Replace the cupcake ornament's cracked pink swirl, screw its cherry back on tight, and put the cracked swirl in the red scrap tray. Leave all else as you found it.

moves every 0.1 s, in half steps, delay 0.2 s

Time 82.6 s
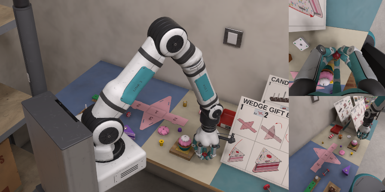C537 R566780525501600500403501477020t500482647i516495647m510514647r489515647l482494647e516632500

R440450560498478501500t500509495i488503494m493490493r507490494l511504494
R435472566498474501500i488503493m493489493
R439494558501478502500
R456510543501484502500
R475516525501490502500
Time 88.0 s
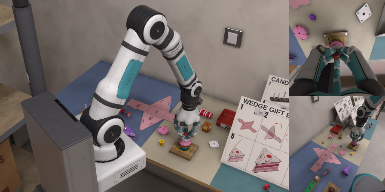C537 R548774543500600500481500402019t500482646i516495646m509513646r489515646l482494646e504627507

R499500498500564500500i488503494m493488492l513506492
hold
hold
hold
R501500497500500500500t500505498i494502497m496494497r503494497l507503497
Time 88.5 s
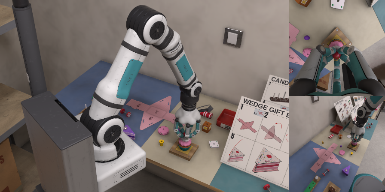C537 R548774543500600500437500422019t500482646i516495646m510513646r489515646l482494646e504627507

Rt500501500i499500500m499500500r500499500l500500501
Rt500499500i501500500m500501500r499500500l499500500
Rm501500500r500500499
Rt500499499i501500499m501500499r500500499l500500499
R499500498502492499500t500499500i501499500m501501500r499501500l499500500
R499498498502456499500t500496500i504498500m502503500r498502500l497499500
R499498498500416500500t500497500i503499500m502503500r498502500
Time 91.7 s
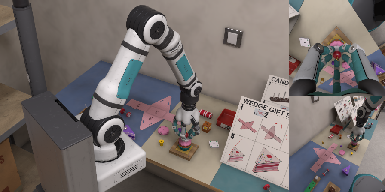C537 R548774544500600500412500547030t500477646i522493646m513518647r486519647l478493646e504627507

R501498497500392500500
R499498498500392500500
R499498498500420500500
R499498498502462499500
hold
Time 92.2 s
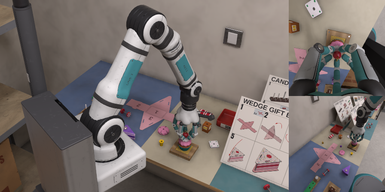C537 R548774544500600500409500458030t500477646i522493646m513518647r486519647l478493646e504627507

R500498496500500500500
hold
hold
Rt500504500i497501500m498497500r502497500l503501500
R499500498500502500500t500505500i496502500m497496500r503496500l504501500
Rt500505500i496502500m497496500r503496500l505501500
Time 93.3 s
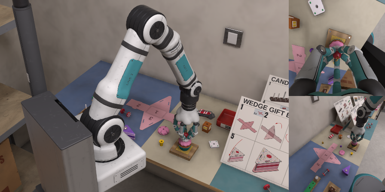C537 R548774544500600500403500477022t500481647i518494647m511515648r489516647l483494647e504627507

R499498498500608500500t500510495i487505493
R501498497500608500500
R501498497500608500500i488504494m492489493
R501498497500608500500
R499498498500608500500
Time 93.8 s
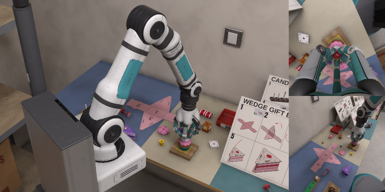C537 R548774544500600500427500568020t500483646i517494646m510514646r490515646l483494646e504627507

R499498498500608500500
R499498498500608500500
R501498497502608499500
R501498497502608499500
R499498498500608500500
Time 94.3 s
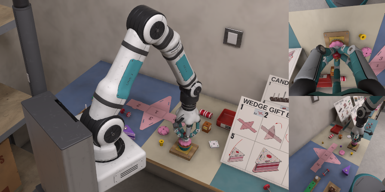C537 R548774544500600500518500598020t500483646i517494646m510514646r490515646l483494646e504627507

R499498498500608500500
R499498498500608500500i488505494r506488493
R501498497501608502500
R501498497501608502500
R501498497500608500500
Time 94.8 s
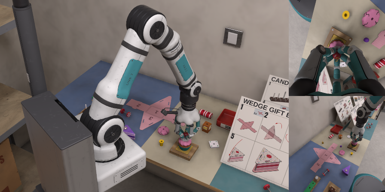C537 R548774544500600500592500539020t500483646i517495646m510514646r489514646l483494646e504628507

R499498498499608498500
R499498498502608499500
R499498498502608499500
R500498496500608500500
R500500496500608500500i488504493m493488493l512506493
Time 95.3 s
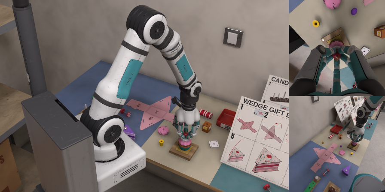C537 R548774544500600500583500444020t500483646i517495646m510514646r489514646l483494646e504627507

R501500497500610500500
R499498498500608500500
R499498498500608500500
R499498498500608500500
R501498497500608500500
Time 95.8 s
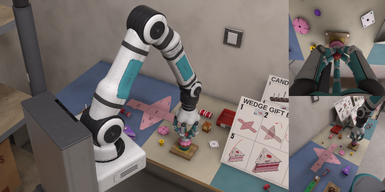C537 R548775544500600500487500401020t500483646i517495646m511514646r489514646l483495646e504628507

R501498497500594500500
R501498497500556500500
hold
hold
Rt500508495i490504494m493490493r506490494l511504493
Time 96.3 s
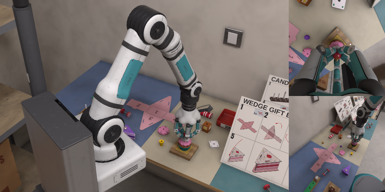C537 R548775544500600500438500422020t500483646i517495646m510514646r489514646l483495646e504628507

Rt500504498i495502497m497495497r503495497l505502497
R498498497t500499500i500500501m501500500r499500500l500500501
Ri501500500l499500500
Rt500499500m500501500r499500500
R499500498500494500500i501500499m500501499r500501499l499500499
R499498498502458499500t500498500i502499500m501501500r499501500l498500500
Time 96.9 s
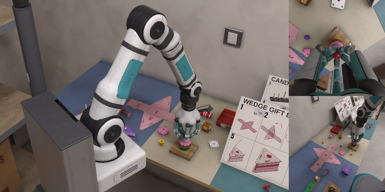C537 R548774544500600500438500421023t500481647i519494647m512516647r488516647l481494647e504628507

R501498497502416499500t500497500i503499500m502502500r498502500l497499500
R501498497500396500500i502499500
R499498498500392500500r499501500l499500500
R499498498500392500500r500501500
R498498497500392500500t500499500l500499500
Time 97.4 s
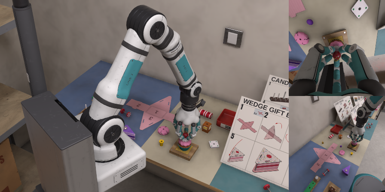C537 R548774544500600500504500400029t500478647i521493646m513518647r487518646l479493646e504627507

R500498496500392500500l500499500
R501498497500392500500i501500500
R501498497500392500500
R499498498500392500500
R499498498500392500500
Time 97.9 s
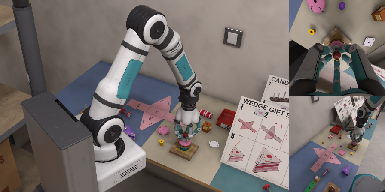C537 R548774544500600500586500449030t500477647i522493646m513518647r487518646l479493646e504627507

R499498498500392500500
R501498497500392500500
R501498497500392500500
R499498498500392500500
R499498498500392500500
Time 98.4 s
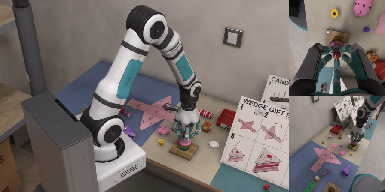C537 R548774544500600500585500553030t500477647i522493646m513518647r487518646l479493646e504627507

R499500498500392500500
R501500497500392500500
R501498497500392500500
R500498496500392500500
R498498497500392500500
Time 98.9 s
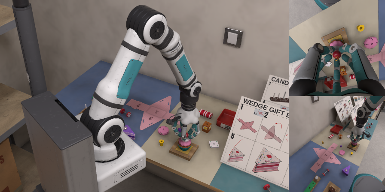C537 R548774544500600500502500600030t500477647i522493646m513518647r487518646l479493646e504627507

R499498498500392500500
R499498498500392500500
R499498498500392500500
R501498497500392500500
R501498497500392500500
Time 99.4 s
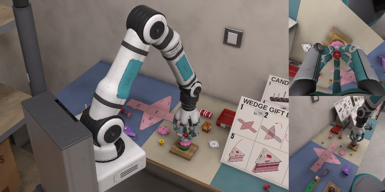C537 R548774544500600500423500564030t500477647i522493646m513518647r487518646l479493646e504627507

R501500497500392500500
R499498498502392499500
R499498498502392499500
R498498497500420500500
R500500496500462500500
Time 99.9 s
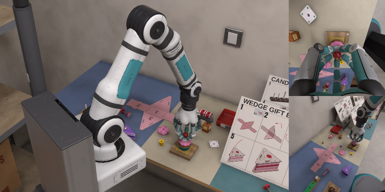C537 R548774544500600500405500470030t500477647i522493646m513518647r487518646l479493646e504627507

R501498497
hold
R499498498
Rt500504500i497501500m498497500r502497500l503501500
Rt500505500i496501500m497496500r503496500l504502500
Rt500505500m497496500l504502500
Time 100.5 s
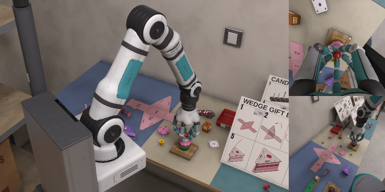C537 R548774544500600500411500454030t500477647i522493646m513518647r487518646l479493646e504627507

Rt500505500i496501500m497496500r503496500l504502500
R501498497500528500500t500500499i496501500m500500499r500500499l501500500
R501498497500570500500t500501499i499500500m498498499r501499499
R499500498500598500500t500505498i495502497m495493496r504494497l506502497
R499500498500608500500t500509496i491504494m492489494r507489494l512504494
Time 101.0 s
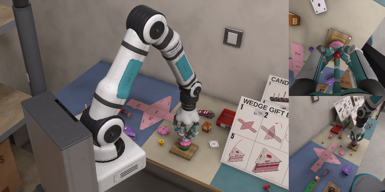C537 R548774544500600500403500477023t500481647i518494647m512516647r489516647l481494647e504627507

R499498498500608500500t500511495i488505493m490487492r509487492l515505492
R501498497500608500500
R501498497500608500500
R499498498500608500500r507487492
R499498498500608500500
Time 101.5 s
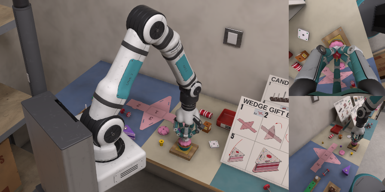C537 R548774544500600500427500568020t500483646i517494646m511514647r490515646l483495646e504627507

R499500498500608500500
R501500497502608499500
R501498497502608499500
R501498497501608502500
R499500498501608502500
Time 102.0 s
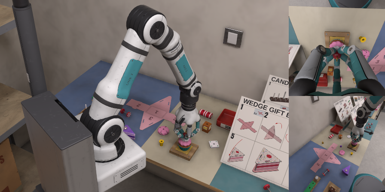C537 R548774544500600500508500600019t500483646i517494646m511514647r490515646l483494646e504627507

R499500498500608500500
R501498497500608500500
R501498497500608500500
R501500497500608500500
R499500498500608500500
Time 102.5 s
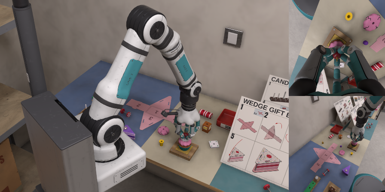C537 R548774544500600500592500539019t500483646i517494646m511514647r490515646l483494646e504628507

R499500498502610499500
R501500497502608499500
R501498497500608500500
R501498497500608500500
R499500498500608500500i489506494r507487493
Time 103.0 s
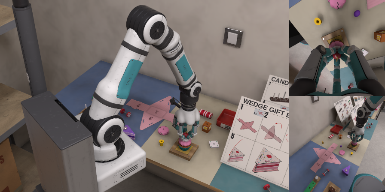C537 R548775544500600500588500452019t500483646i517494646m511514647r490515646l483494646e504628507

R498500497500608500500
R500500496500608500500
R501498497502608499500
R499498498502608499500
R499500498500608500500
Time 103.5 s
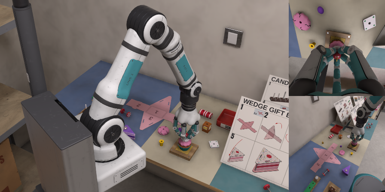C537 R548775544500600500507500400020t500483646i517495646m510514647r489515647l483494646e504628507

R499500498500596500500
R501498497500556500500
Rl513506492
R499500498500502500500
hold
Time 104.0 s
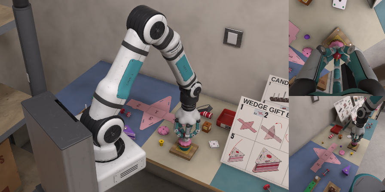C537 R548775544500600500438500422020t500483646i517495646m510515647r489515647l483494646e504628507

hold
Rt500506497i493503496m494492495r505491495l508504495
Rt500501499i498501499m499498499r501498499l502501499
Rt500499500i501500500m500501500r500501500l499500500
hold
Rt500499500i501500500m500500499r499500500
R500498496500494500500t500499500m501500500r499500500l499500500
R500498496500456500500t500496500i504499500m502503500r497503500l496499500
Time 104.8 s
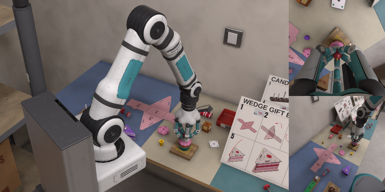C537 R548775544500600500438500422023t500481647i519494646m511516647r489517647l482494647e504628507

R499498498500416500500m503503500
R499498498502396499500i502499500m502502500
R499498498502392499500r500501500
R500498496500392500500m500500499
R501498497500392500500
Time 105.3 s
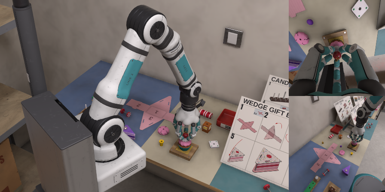C537 R548775544500600500504500400031t500478647i522493646m514519647r486519647l478493647e504627507

R501498497500392500500r500499499
R499498498500392500500t500499500
R499498498500392500500
R499498498500392500500
R501498497500392500500
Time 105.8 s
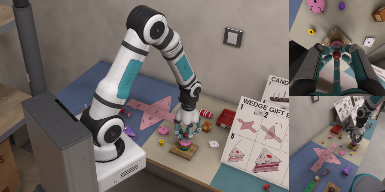C537 R548775544500600500586500449030t500477647i522493646m514519646r486518646l478493647e504627507

R500498496500392500500
R501498497500392500500
R499498498500392500500
R499500498500392500500
R499500498500392500500
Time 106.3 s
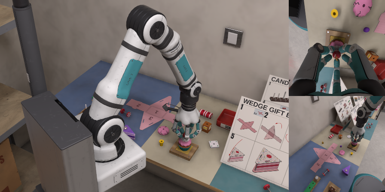C537 R548774544500600500590500544031t500477647i522493646m514519646r486518646l478493647e504627507

R501498497500392500500
R501498497500392500500
R498498497500392500500
R498498497500392500500
R499498498500392500500
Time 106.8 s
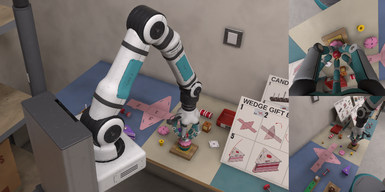C537 R548775544500600500512500599031t500477647i522493646m514519646r486518646l478493647e504627507

R501498497500392500500
R501498497500392500500
R501498497502392499500
R499498498502392499500
R499498498500392500500
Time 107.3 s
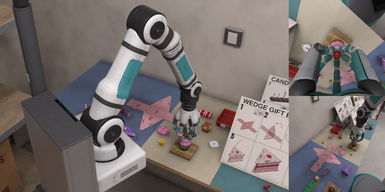C537 R548774544500600500417500556031t500477647i522493646m514519646r486518646l478493647e504627507

R499500498500392500500
R501500497500392500500
R500498496500392500500
R498498497502420499500
R499498498502462499500
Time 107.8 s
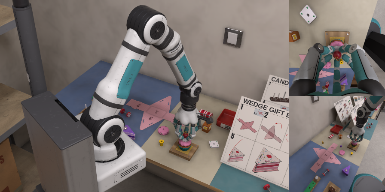C537 R548775544500600500405500470031t500477647i522493646m514519646r486518646l478493647e504628507

hold
hold
hold
Rt500504500i497501500m498498500r502498500l504501500
R501498497500502500500t500505500i496501500m497497500r503497500l505501500
Rt500505500i496501500m497497500l505501500
